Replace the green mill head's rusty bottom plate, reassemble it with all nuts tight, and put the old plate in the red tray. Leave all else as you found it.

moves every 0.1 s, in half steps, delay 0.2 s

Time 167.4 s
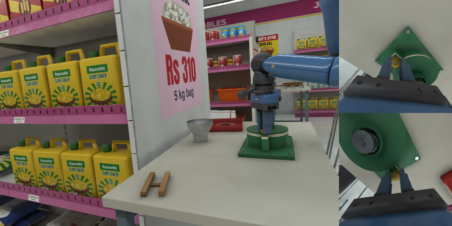C508 R596555495500600500458500591025e675502500 L576555454500600500514500599025e623502389

R500502500500524500500
L500502500500504500500
hold
R501502502500500500512 L500502500500500500512
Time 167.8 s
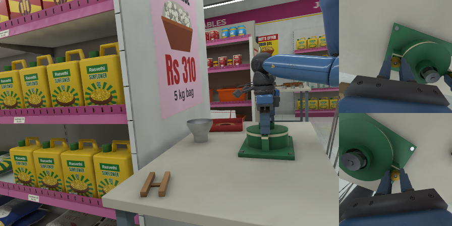C508 R596555495500600500476500597025e675502500 L576555454500600500532500595025e623502389

hold
hold
hold
hold
hold
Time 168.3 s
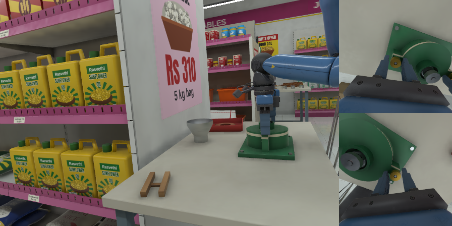C508 R596555495500600500476500597037e675502500 L576555454500600500532500595037e623502389

R499500498500492500500 L500500500500494500500
R499500498500454500500 L500500500500454500500
R500500500500412500500 L500500500500412500500
R500500500500394500500 L500498500500394500500
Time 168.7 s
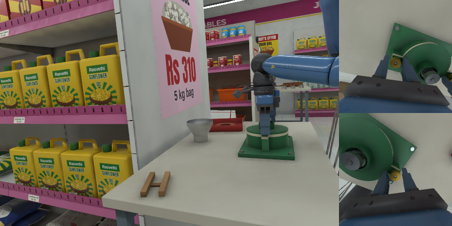C508 R596555495500600500461500592037e675502500 L576555454500600500517500599037e623502389

R500498500500392500500 L500498500500392500500
R500498500500390500500 L500500500500392500500
R500500500500390500500 L500500500500390500500
R500500500500390500500 L500500500500390500500
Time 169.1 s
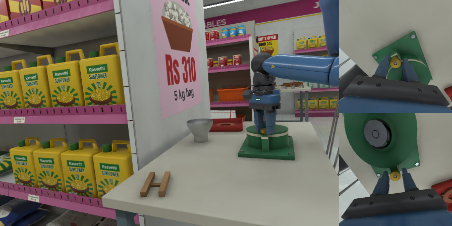C508 R596555495500600500406500534037e675502500 L576555454500600500440500580037e623502389

R500500500500390500500 L500500500500390500500
R500500500500392500500 L500500500500392500500
R502500499500392500500 L500500500500392500500
R502498499500390500500 L500498500500390500500
